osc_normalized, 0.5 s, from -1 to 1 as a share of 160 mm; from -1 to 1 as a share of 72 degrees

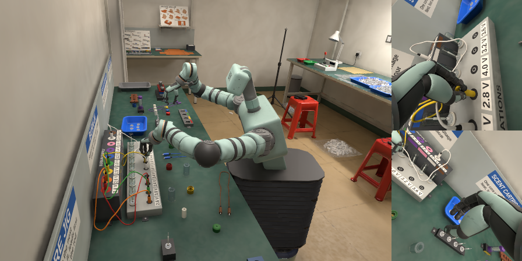R 557 -157 225, 0 0 -100, 98 17 0, 21, tips 13 22 105, 20 56 105, 6 56 105. L 648 153 71, 18 10 -98, -80 59 -8, 0, tips 10 -30 104, 20 -39 104, 5 -37 103. Base. Camera 424 1214 747, -1 -89 -45, -100 -2 5

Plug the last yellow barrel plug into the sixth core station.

[0.000, -0.005, -0.001, 0.000, 0.000, 0.000, 0.46, 0.000, 0.000, 0.000, 0.000, 0.000, 0.000, 0.000, 0.000, 0.000, 0.006, 0.019, -0.015, 0.000, 0.000, 0.000, 0.99, -0.006, 0.027, 0.014, 0.000, -0.014, 0.011, 0.001, -0.012, 0.009, 0.000, 0.000, 0.000]
